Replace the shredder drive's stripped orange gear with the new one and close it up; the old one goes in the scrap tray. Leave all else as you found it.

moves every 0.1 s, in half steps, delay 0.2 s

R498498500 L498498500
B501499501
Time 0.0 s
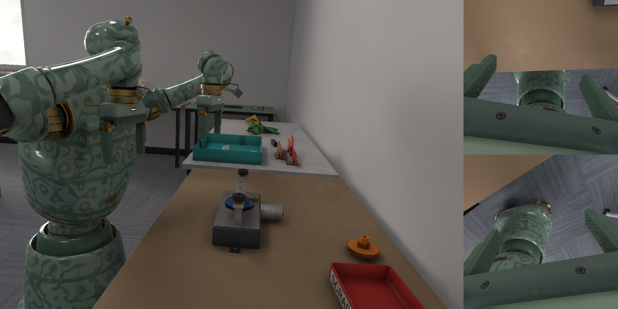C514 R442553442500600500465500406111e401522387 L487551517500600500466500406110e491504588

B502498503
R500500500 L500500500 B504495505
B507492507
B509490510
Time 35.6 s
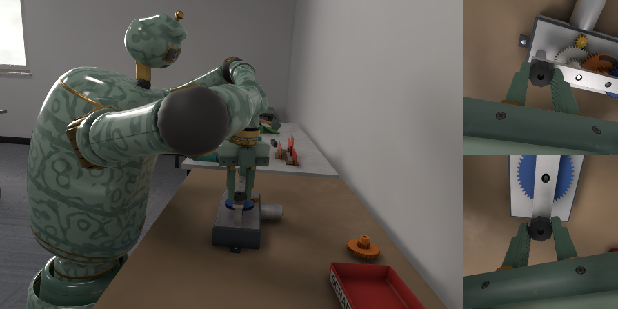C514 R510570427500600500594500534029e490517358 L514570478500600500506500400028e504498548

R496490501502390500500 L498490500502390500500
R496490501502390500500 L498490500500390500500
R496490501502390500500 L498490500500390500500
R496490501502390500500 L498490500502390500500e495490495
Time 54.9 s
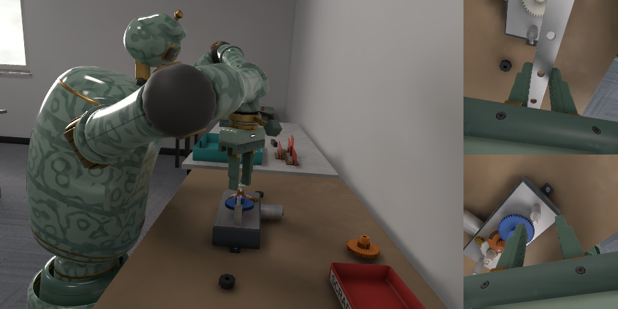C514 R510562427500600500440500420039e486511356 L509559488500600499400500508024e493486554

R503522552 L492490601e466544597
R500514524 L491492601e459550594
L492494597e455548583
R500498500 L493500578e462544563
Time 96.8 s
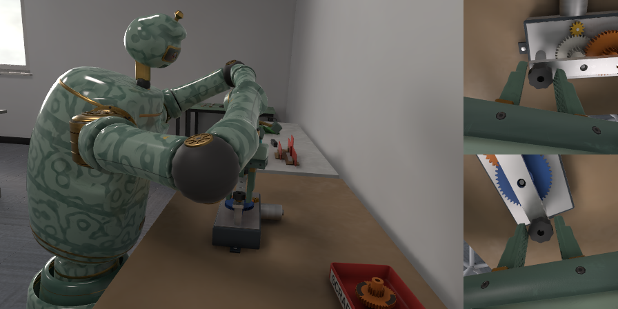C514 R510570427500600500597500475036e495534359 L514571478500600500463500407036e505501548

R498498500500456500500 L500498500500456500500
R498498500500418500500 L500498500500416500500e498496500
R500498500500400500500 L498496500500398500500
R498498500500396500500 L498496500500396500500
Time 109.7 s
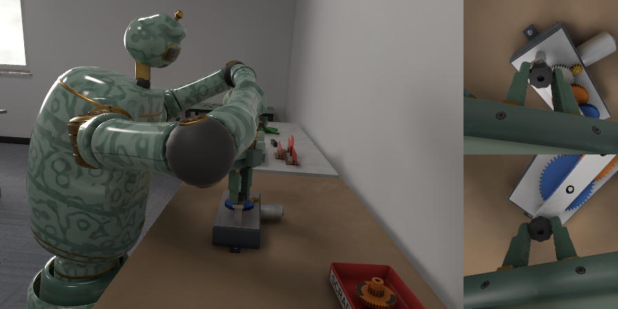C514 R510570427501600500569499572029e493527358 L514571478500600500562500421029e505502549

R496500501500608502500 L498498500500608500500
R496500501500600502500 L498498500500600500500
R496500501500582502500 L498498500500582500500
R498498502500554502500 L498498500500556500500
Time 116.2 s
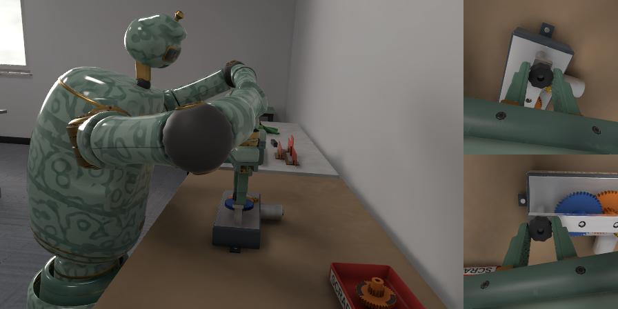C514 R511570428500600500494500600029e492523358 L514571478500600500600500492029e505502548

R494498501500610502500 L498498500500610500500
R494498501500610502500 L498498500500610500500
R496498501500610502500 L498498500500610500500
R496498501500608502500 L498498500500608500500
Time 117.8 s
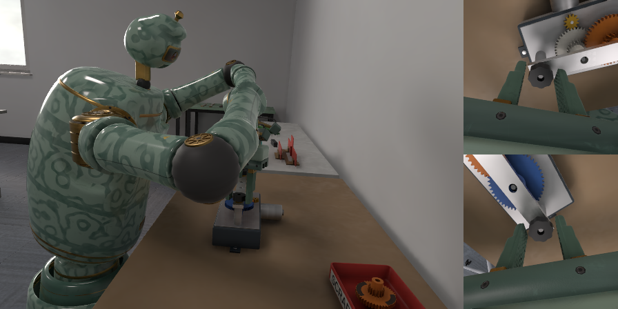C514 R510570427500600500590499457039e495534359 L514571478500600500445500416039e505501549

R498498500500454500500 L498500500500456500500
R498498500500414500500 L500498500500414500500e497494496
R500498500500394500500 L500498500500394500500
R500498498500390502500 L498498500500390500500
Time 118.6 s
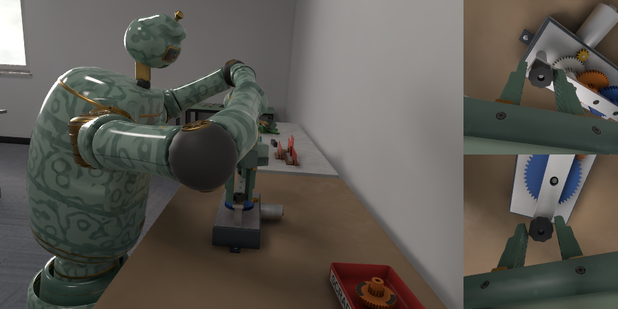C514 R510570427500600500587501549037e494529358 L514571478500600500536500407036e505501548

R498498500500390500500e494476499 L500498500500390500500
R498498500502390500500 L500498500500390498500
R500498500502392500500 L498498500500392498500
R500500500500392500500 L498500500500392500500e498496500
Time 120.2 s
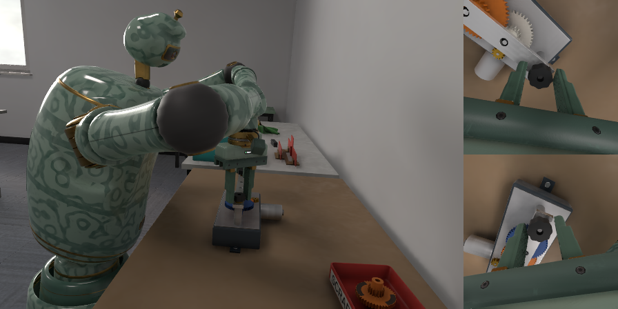C514 R510570427500600500416500446037e490516358 L514571478500600500459500591036e506503549

R498498500500408500500 L498498500500410500500e498496498
R500498500500430500500e498490500 L498498500500430500500
R500498500500462500500 L500498500500462500500
R498498500 L498498500500488500500
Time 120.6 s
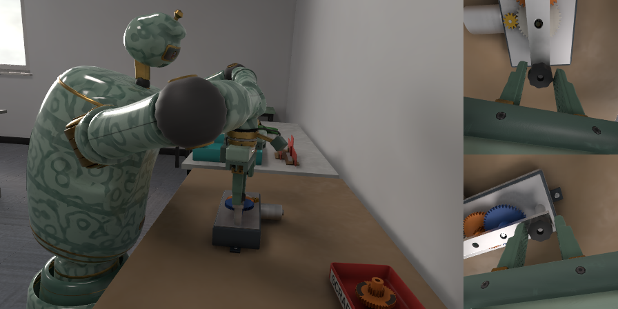C514 R510570428500600500487500401037e490515358 L514571478500600499404500527036e506503549

hold
R500500500500500500464 L500500500500500500464
hold
hold
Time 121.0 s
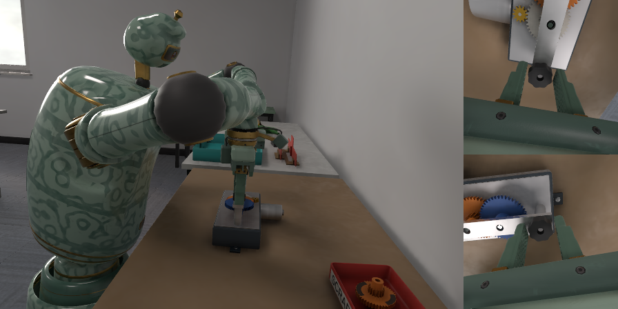C514 R510570427500600500504500400037e489514358 L514571478500600500401500510036e506503549

hold
R498498500500508500500 L498498500500508500500
R498498500500546500500 L498500500500546500500
R498498500500586500500 L498500500500586500500
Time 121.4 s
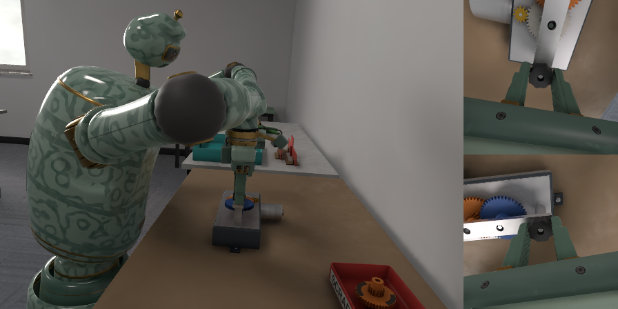C514 R510570428500600500503500400029e489514358 L514571478500600499401500511029e506503549

R498500500500606500500 L498500500500606500500
R498500498500608500500 L498500500500608500500
R498498498500608500500e500504498 L498500500500608500500
R498498498498610500500 L498500500500610500500
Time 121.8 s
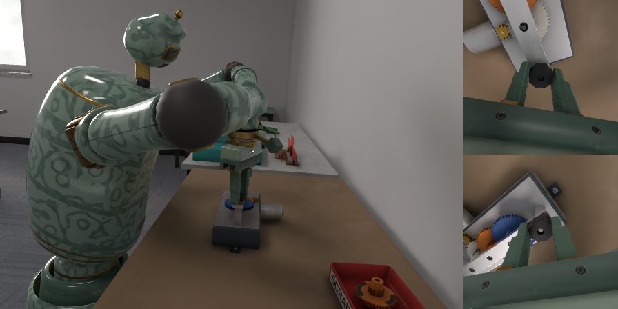C514 R510570428500600500443500418029e490516358 L514571478500600500427500568029e506503549

R498498498498610500500 L498500500500610500500
R498498498498610500500 L498500500500608500500
R498498498498610500500 L498500500500608500500
R498498498500608500500 L498500500500610500500
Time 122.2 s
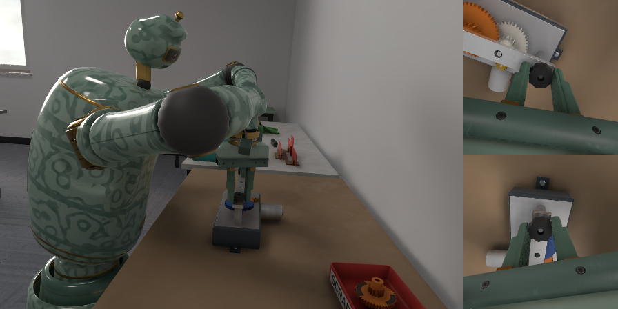C514 R510571428500600500401500485029e490517358 L514571478500600500500500600029e506503549

R498498498500610500500 L498500500500610500500
R496498499498610500500 L498500500500610500500
R496498499498608500500 L498500500500610500500
R496498499500608500500e502510502 L498500500500610500500
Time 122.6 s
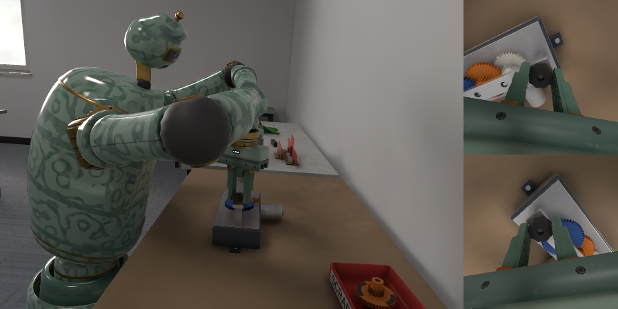C514 R510571428500600500422500563029e491520358 L514571478500600500573500568029e506502549

R496498499498610500500 L498500500500608500500
R496498499498610502500 L498500500500608500500
R496498499498610502500 L498500500500610500500
R496498501498610500500 L498500500500610500500
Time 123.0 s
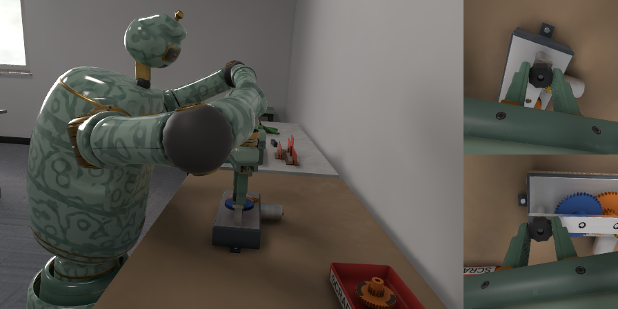C514 R511571427501600500493500600029e492523358 L514571478500600500600500493029e505502548

R496498501498608500500 L498500500500610500500
R496498501498608500500 L498500500500610500500
R496498501500608500500e502510500 L498500500500608500500
R496498501500610500500 L498500500500608500500
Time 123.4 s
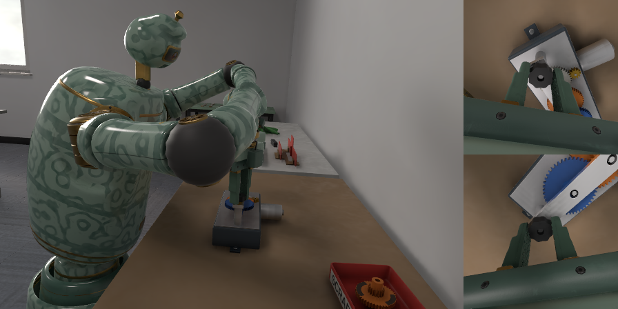C514 R510571427500600500568500573029e493527358 L514571478500600500562500422029e505502548

R496498501500610500500 L498500500500610502500
R496498501500606500500 L498500500500608502500
R496498501500592500500 L498500500500592500500
R498498500500574500500 L498498500500572500500
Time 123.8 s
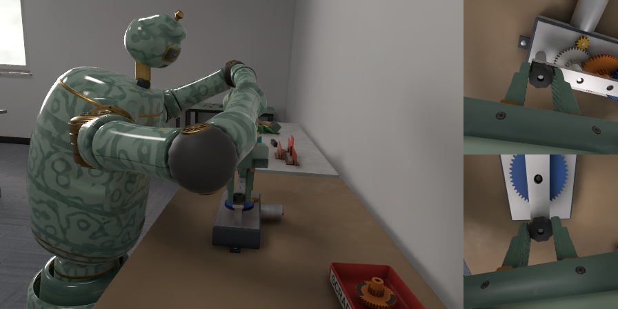C514 R510571427501600500599499510029e494530358 L514571478500600500496500400029e505501548

R498500500500544502500 L498498500500544500500
hold
hold
R498500500500502500516 L498500500500504500515
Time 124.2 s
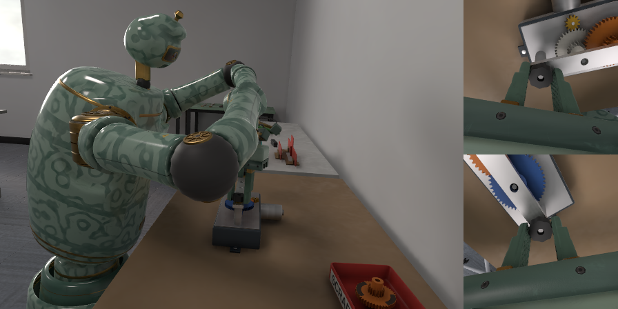C514 R510571427500600500591500459029e495533359 L514571478500600500447500415029e505501548

hold
R498498500500500500500 L498498500
R498498500
R498494500500500500526 L498492500500500498526
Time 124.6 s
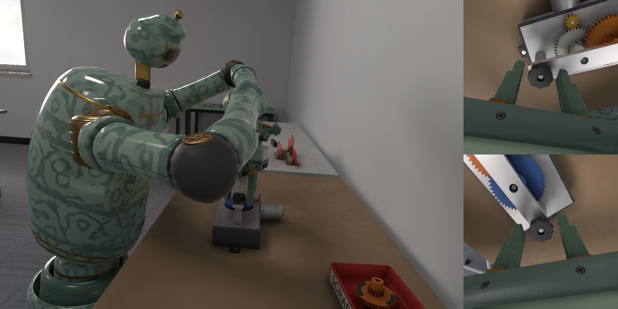C514 R510571427500600500591500458045e495533359 L514572478500600500446500416043e505502548

R499466496 L499466504
R500434490 L500436510500496500500
R499416472 L499416529500478500500
R500416453 L498416547500460500500
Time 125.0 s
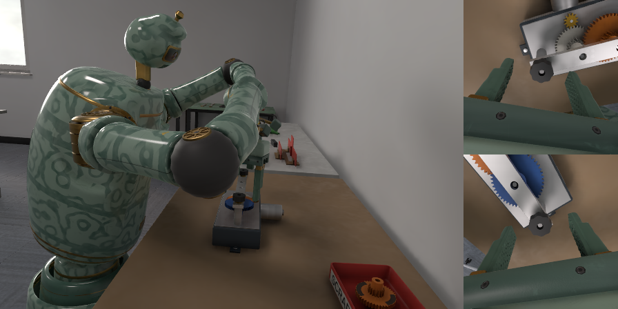C514 R510566427500600500591500458071e495531359 L514567479500600500446500416069e504500549

R500432453 L498432549500460500500
R500454462 L498454539500468502500e470476529
R498478478 L499478520500482502500
L499492506
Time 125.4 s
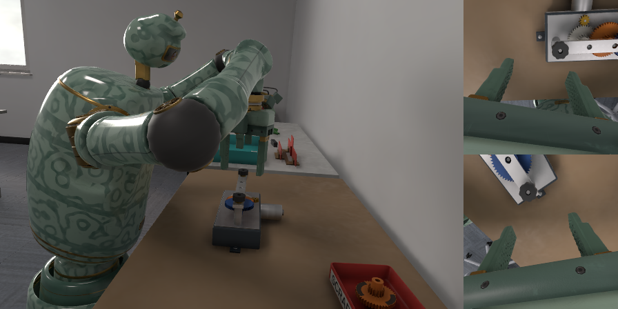C514 R510550418500600501591500458071e488522354 L514551488500600499468499405069e497492557

hold
hold
hold
hold
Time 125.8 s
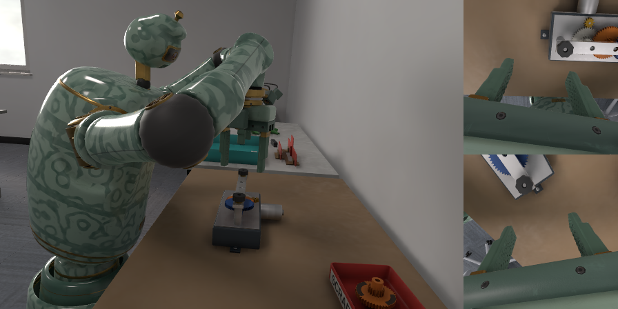C514 R510548416500600501591500458071e486520353 L514549489500600499473499404069e495491559

hold
hold
hold
hold
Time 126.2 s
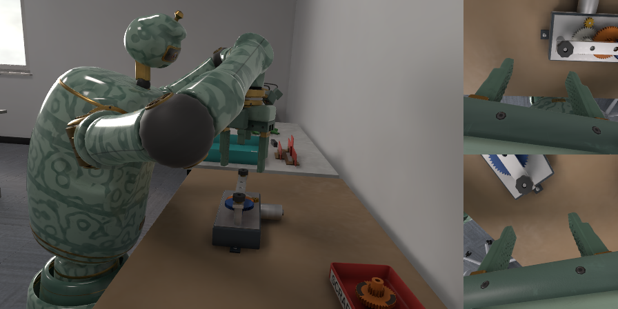C514 R510548416500600500591500458071e486520353 L514549489500600499473499404069e495491559

hold
hold
hold
hold
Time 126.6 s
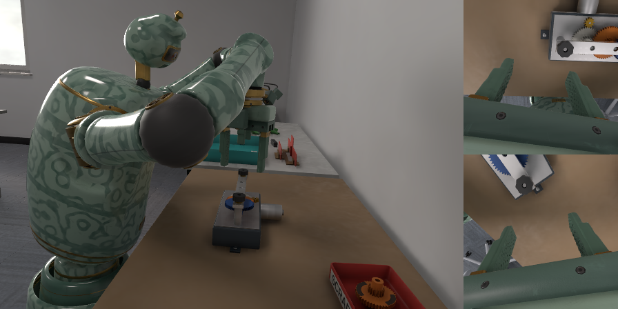C514 R510548416500600500591500458071e486520353 L514549489500600499473499404069e495491559

done
